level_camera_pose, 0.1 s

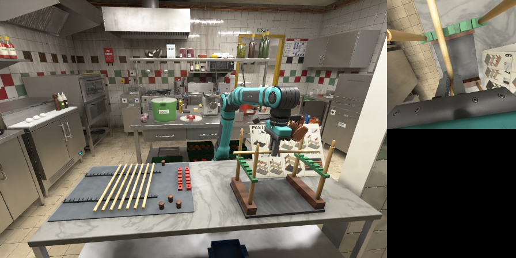R 325 332 639, -1 100 0, -7 0 100, 11. Base. Camera 589, 0 34 94, 100 0 0
R581583410499600500493500600011 B500500500

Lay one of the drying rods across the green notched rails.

R591592406500600500490500600006
